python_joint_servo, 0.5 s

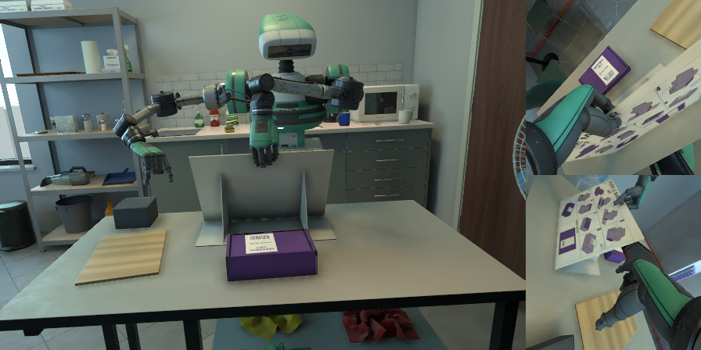R joints 8 86 -12 90 132 -57 -81, 464 -417 174, 21 11 -97, 45 87 20, 72, tips 15 -12 123, 15 105 123, 7 44 74, -10 41 66, -22 39 59. L joints 92 1 -78 61 75 -95 59, 514 -83 237, -50 -1 -87, -87 -1 50, 0, tips 15 -36 124, 21 -51 126, 5 -52 125, -13 -50 121, -27 -49 109. Torso joints 283. Base. Camera 1497 8 456, -96 -8 -25, -7 100 -5
right.servo_j([0.137, 1.493, -0.204, 1.569, 2.298, -0.997, -1.420])
right.gripper.move(0.072)
right.move_thumb(0.015, -0.012, 0.123)
right.move_index(0.015, 0.105, 0.123)
right.move_middle(0.007, 0.044, 0.074)
right.move_ring(-0.010, 0.041, 0.066)
right.move_little(-0.022, 0.039, 0.059)
left.servo_j([1.598, 0.012, -1.362, 1.057, 1.310, -1.655, 1.024])
left.gripper.move(0.000)
left.move_thumb(0.015, -0.036, 0.124)
left.move_index(0.021, -0.051, 0.126)
left.move_middle(0.005, -0.052, 0.125)
left.move_ring(-0.013, -0.050, 0.121)
left.move_little(-0.027, -0.049, 0.109)
torso.move(0.283)
base.move(0.000, 0.000, 0.000)

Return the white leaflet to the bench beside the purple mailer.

right.servo_j([0.139, 1.491, -0.204, 1.568, 2.296, -0.999, -1.419])
right.move_thumb(0.015, -0.013, 0.123)
right.move_middle(0.007, 0.043, 0.074)
right.move_little(-0.021, 0.039, 0.059)
left.servo_j([1.597, 0.012, -1.363, 1.058, 1.309, -1.656, 1.025])
left.gripper.move(0.025)
left.move_thumb(0.015, -0.024, 0.124)
left.move_index(0.021, -0.067, 0.124)
left.move_middle(0.005, -0.066, 0.125)
left.move_ring(-0.013, -0.063, 0.121)
left.move_little(-0.028, -0.066, 0.109)
